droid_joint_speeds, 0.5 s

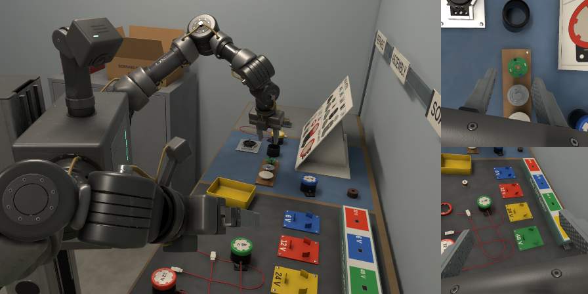R joints 73 105 -24 130 -56 41 -98, 349 -394 289, 58 61 -54, 81 -45 37, 110. L joints 130 21 -131 98 -74 16 34, 585 300 115, 21 30 -93, 84 -54 1, 46. Torso joints 594. Base. Camera 301 -847 633, 9 90 -43, 100 -8 4

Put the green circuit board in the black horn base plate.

[0.00, 0.00, 0.00, 0.00, 0.00, 0.00, 0.00, 0.00, -0.08, 0.00, -0.02, -0.01, 0.03, -0.06, 0.05, 0.58, 0.000, 0.000, 0.000, 0.000]
